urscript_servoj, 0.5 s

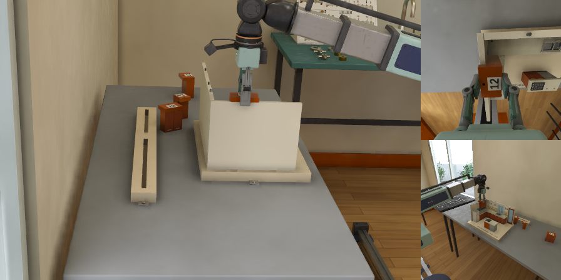R joints 6 104 96 96 0 -103 -7, 681 -71 192, 1 -1 -100, 1 -100 1, 40. Torso joints 662. Camera 896 1551 717, -8 -93 -37, -100 6 5
servoj([0.1099, 1.8079, 0.096, 0.096, -0.0062, -1.8006, -0.1203])
rq_move(148)
set_torso([0.662])

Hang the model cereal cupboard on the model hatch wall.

servoj([0.1103, 1.8069, 0.096, 0.096, -0.0065, -1.7994, -0.1210])
rq_move(121)
